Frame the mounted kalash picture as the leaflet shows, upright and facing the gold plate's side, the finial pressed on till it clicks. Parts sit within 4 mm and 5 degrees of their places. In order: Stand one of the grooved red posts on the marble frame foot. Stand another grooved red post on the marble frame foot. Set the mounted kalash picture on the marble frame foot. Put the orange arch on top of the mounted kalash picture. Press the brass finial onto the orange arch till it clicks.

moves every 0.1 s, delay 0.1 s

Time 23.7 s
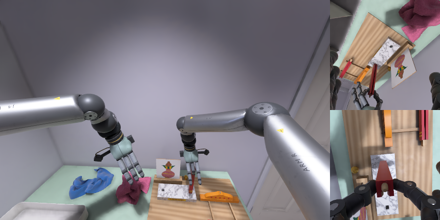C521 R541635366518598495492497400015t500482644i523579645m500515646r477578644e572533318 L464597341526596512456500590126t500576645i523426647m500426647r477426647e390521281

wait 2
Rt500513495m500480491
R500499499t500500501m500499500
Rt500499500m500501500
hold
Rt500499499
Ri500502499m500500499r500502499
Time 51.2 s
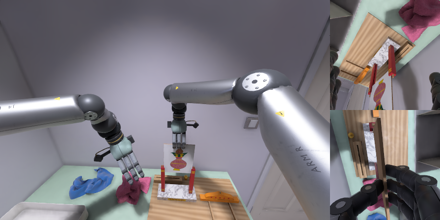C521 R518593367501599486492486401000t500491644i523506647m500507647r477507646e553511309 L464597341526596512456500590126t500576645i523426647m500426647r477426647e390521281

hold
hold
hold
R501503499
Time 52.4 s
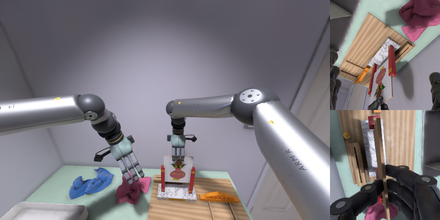C521 R518616368501599486492486401000t500491644i523506647m500506647r477507646e558521315 L464597341526596512456500590126t500576645i523426647m500426647r477426647e390521281

R501533498
R501529498
R500522499
R500516499e497517506
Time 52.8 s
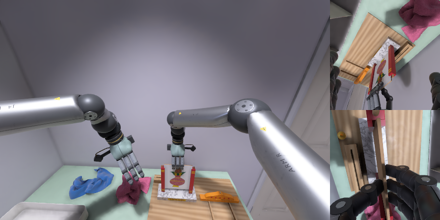C521 R519630367501599486492486401000t500491644i523506647m500506647r477507646e560530318 L464597341526596512456500590126t500576645i523426647m500426647r477426647e390521281

R500511499e498515505
R501506498e498511504
R501503498e498509503
Re497507502
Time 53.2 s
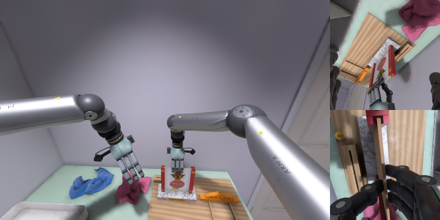C521 R518634367501599486492486401000t500491644i523506647m500506647r477507646e560535320 L464597341526596512456500590126t500576645i523426647m500426647r477426647e390521281

R501500498500501499500
hold
R500500499500500500500
Rt500516492i500489494m500489494r500489494
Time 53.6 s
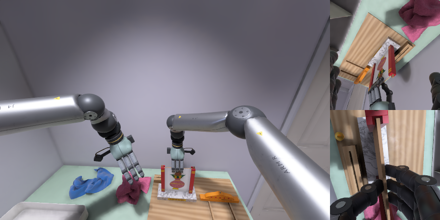C521 R519635368502599486491486401000t500491644i523506647m500506647r477507646e560536320 L464597341526596512456500590126t500576645i523426647m500426647r477426647e390521281

Rt500506497i500496498m500496498r500496498
R501499498t500499500i500501500m500501500r500501500
hold
Rt500499500m500501500r500501500
Ri500501500r500501500
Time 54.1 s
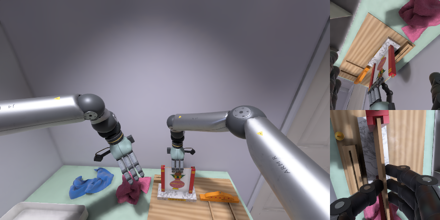C521 R519634368501599486492486401002t500489645i523508647m500509647r477509647e560536320 L464597341526596512456500590126t500576645i523426647m500426647r477426647e390521281

Rt500497500i500503500m500503500r500503500
Rt500493500i500509500m500507500r500507500
R500498499t500497500i500503500m500502500r500502500
R500494499t500496500i500504500m500504500r500503500
R501489499t500494500i500505500m500506500r500505500
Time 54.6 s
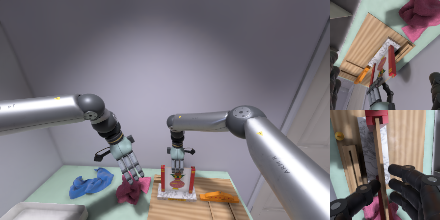C521 R518634368501599486492486401010t500484645i523514647m500513647r477513647e560536320 L464597341526596512456500590126t500576645i523426647m500426647r477426647e390521281

R502481498t500491500i500508500m500509500r500509500
R505474497t500489500i500511500m500511500r500511500
R514471495501500500500t500490500i500510500m500510500r500510500
R525473493t500494500
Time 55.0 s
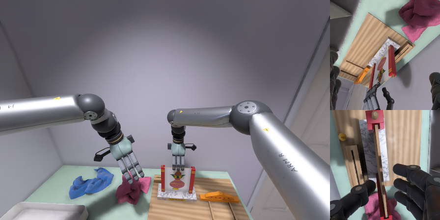C521 R520625367501599486492487401028t500476645i523522647m500522647r477522647e562531319 L464597341526596512456500590126t500576645i523426647m500426647r477426647e390521281

R537480491502500500500
R546487489502500500500
R549496489502500500500
R548504489502500500500
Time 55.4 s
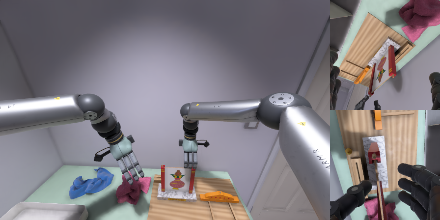C521 R536618364501599490492490401038t500472645i523527647m500527647r477527647e576525314 L464597341526596512456500590126t500576645i523426647m500426647r477426647e390521281

R543515491503499500500e536505489
R540525492503499500500e532510491
R539532493502500500500e532520493
R538534494503500500500e532527494
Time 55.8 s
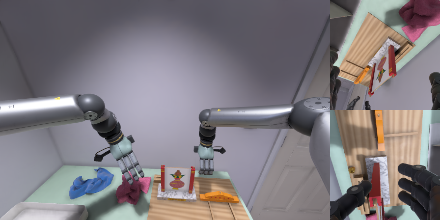C521 R555626360501600494493494400038t500472645i523527647m500527647r477527647e594526309 L464597341526596512456500590126t500576645i523426647m500426647r477426647e390521282

R539536494503500500500e533531492
R538536493503500501500e531531490
R536536494503500501500e527532490
R533536495503500500500e523530490
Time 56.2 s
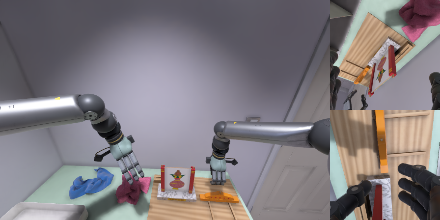C521 R571642358500600498493498400038t500472645i523527647m500527647r477527647e608538304 L464597341526596512456500590126t500576645i523426647m500426647r477426647e390521281

R525532496503500500500e515525493
R517528496e511523495
R509520497e503518500
R503512498
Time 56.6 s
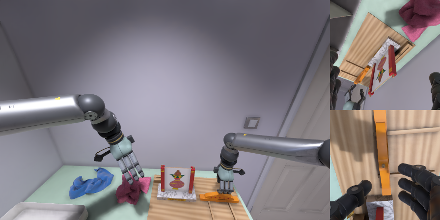C521 R582657357500600500493500400038t500472645i523527647m500527647r477527647e617552300 L464597341526596512456500590126t500576645i523426647m500426647r477426647e390521281

R500505499
hold
hold
hold
hold
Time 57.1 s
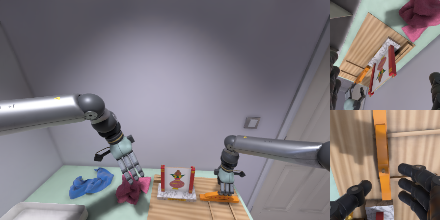C521 R582658357500600501493501400038t500472645i523527647m500527647r477527647e617552300 L464597341526596512456500590126t500576645i523426647m500426647r477426647e390521281

R498498499
R497498500
hold
hold
hold
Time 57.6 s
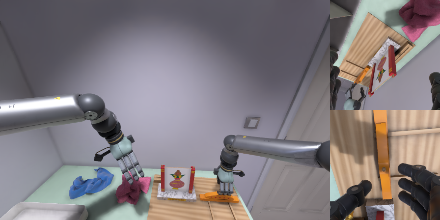C521 R582658357500600501493501400038t500472645i523527647m500527647r477527647e616552300 L464597341526596512456500590126t500576645i523426647m500426647r477426647e390521281

R500502499i500499500m500499500
R500506499t500504499i500497499m500497499r500498499
R501513499t500501500i500498500m500498500r500498500
R502519499t500503500i500498500m500498500
R502523500501499499500t500507498i500496499m500496499r500496499
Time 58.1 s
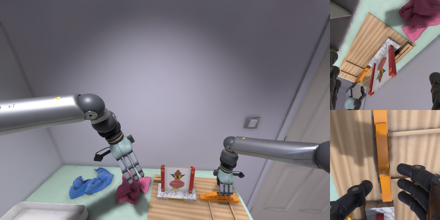C521 R582661357500600500493500400035t500473644i523525647m500525646r477526646e616554301 L464597341526596512456500590126t500576645i523426647m500426647r477426647e390521282

R501525500t500500501i500499500m500499500r500500501
R500523499t500499501i500501500m500501500r500501500
R500518498t500497501
R500511499
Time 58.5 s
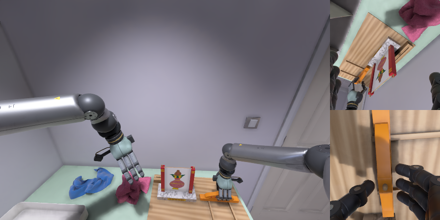C521 R583673357501600501494501400032t500475645i523524646m500524646r477525647e614560303 L464597341526596512456500590126t500576645i523426647m500426647r477426647e390521281

R500507499
hold
hold
Rt500502500i500498500m500499500r500499500
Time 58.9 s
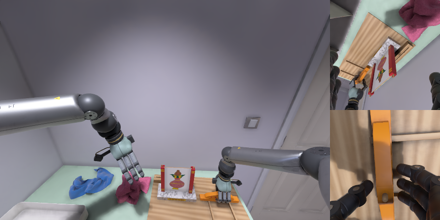C521 R583676358501600501494501400034t500474645i523525647m500525646r477525646e613561304 L464597341526596512456500590126t500576645i523426647m500426647r477426647e390521281

Rt500505500i500495500m500495500r500495500
hold
Rt500505500i500495500m500495500r500495500
Rt500505500i500495500m500495500r500495500
Rt500505500i500495500m500495500r500495500
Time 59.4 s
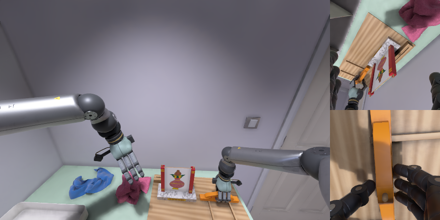C521 R583676358501600501494501400025t500478645i523520647m500520646r477521646e613561304 L464597341526596512456500590126t500576645i523426647m500426647r477426647e390521281

Rt500505500i500495500m500495500r500495500
Rt500505500i500495500m500495500r500495500
Rt500499500i500500499m500501500r500498500
Rt500509496i500495498m500496498r500496498
Rt500519491i500490496m500491496r500491496
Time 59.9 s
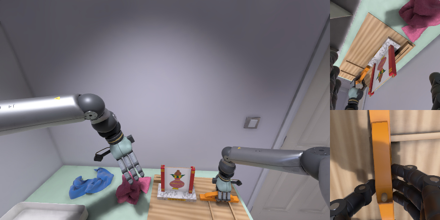C521 R583676358501600501494501400017t500481646i523516647m500516647r477516647e613561304 L464597341526596512456500590126t500576645i523426647m500426647r477426647e390521282

Rt500527487i500486495m500486495r500487495
Rt500525488
R499495498i500486495
R499491498r500487495
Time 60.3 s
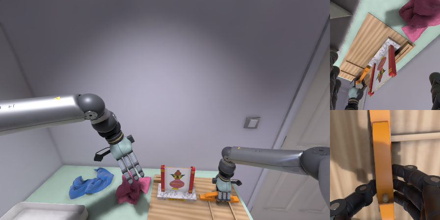C521 R583676357501600501494501400014t500484644i523516646m500516646r477516646e613561304 L464597341526596512456500590126t500576645i523426647m500426647r477426647e390521281

R499482499
R497474498
R491465495e501482498
R485458491
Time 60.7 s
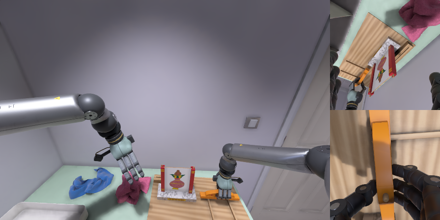C521 R582670357501600501494501400014t500484644i523516646m500516646r477516646e615558302 L464597341526596512456500590126t500576645i523426647m500426647r477426647e390521281

R479453489499500500500
R476452486
R473450485
R473451485
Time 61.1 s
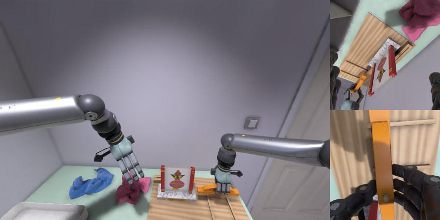C521 R574651353501600501494501400014t500484644i523516646m500516646r477516646e617550300 L464597341526596512456500590126t500576645i523426647m500426647r477426647e390521282

R473451485499500500500e490471501
R473452485e486464501
R472451486499500500500e482460500
R471453488498500500500e478460501
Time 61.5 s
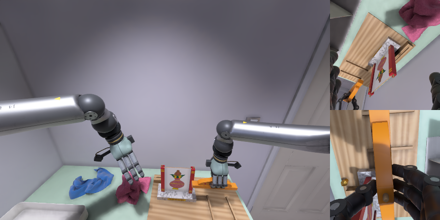C521 R561628346500600501494501400014t500484644i523516646m500516646r477516646e612533298 L464597341526596512456500590126t500576645i523426647m500426647r477426647e390521281

R469461496e472465505
R465471506e467475511
R461483517
R458492526499500500500
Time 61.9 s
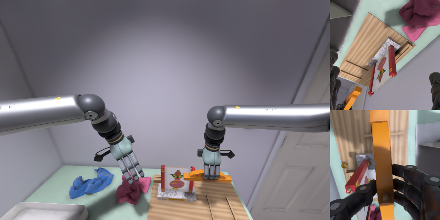C521 R549613346500600499494499400014t500484644i523516646m500516646r477516646e604523301 L464597342526596512456500590126t500576645i523426647m500426647r477426647e390521282

R456497532
R455499533
R459499529
R465498525
